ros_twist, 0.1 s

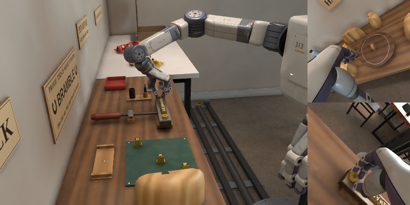R 490 -398 70, -1 1 -100, -100 -1 1, 13, tips 12 31 124, 24 64 126, 6 55 123, -10 43 56, -22 42 51. L 490 401 270, 0 0 -100, -100 0 0, 96, tips 15 12 123, 21 -106 124, 4 -106 125, -13 -107 122, -28 -104 102. Base. Camera 818 654 539, -25 -87 -42, -96 29 -3

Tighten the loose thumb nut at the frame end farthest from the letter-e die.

right_twist: {linear: {x: -0.007, y: 0.003, z: 0.012}, angular: {x: -0.01, y: -0.02, z: 0.13}}
right_gripper: {position: 0.020}
right_thumb: {thumb_x: 0.000, thumb_y: -0.030, thumb_z: -0.008}
right_index: {index_x: -0.002, index_y: 0.022, index_z: 0.000}
right_middle: {middle_x: -0.001, middle_y: 0.022, middle_z: 0.001}
right_ring: {ring_x: 0.000, ring_y: 0.000, ring_z: 0.000}
right_little: {little_x: 0.000, little_y: 0.000, little_z: 0.000}
left_twist: {linear: {x: 0.000, y: 0.000, z: 0.000}, angular: {x: 0.00, y: 0.00, z: 0.00}}
left_gripper: {position: 0.096}
left_thumb: {thumb_x: 0.000, thumb_y: 0.000, thumb_z: 0.000}
left_index: {index_x: 0.000, index_y: 0.000, index_z: 0.000}
left_middle: {middle_x: 0.000, middle_y: 0.000, middle_z: 0.000}
left_ring: {ring_x: 0.000, ring_y: 0.000, ring_z: 0.000}
left_little: {little_x: 0.000, little_y: 0.000, little_z: 0.000}
cmd_vel: {linear: {x: 0.000, y: 0.000}, angular: {z: 0.00}}
